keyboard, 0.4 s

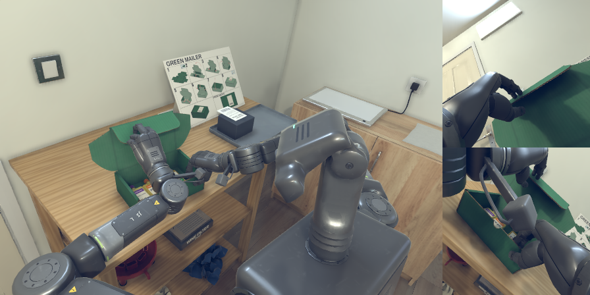R -32 607 697, -30 94 17, -82 -34 46, 1, tips 16 35 124, 22 54 126, 6 48 124, -10 43 56, -22 42 51. L -190 476 712, -57 29 77, 17 96 -23, 26, tips 15 -28 126, 25 -68 128, 7 -69 129, -10 -41 59, -21 -40 54. Base. Camera 1531, 5 56 82, 100 -9 0

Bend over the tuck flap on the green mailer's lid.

R> d5 r14 s2 z10 thumb 0 -7 0 index 0 8 0 middle 0 11 1 ring 0 0 2 little -1 0 1 L> d14 r33 s15 k2 l2 z70 thumb 0 19 -3 index -3 -21 -4 middle -1 -21 -3 ring 0 -1 4 little -1 -1 3
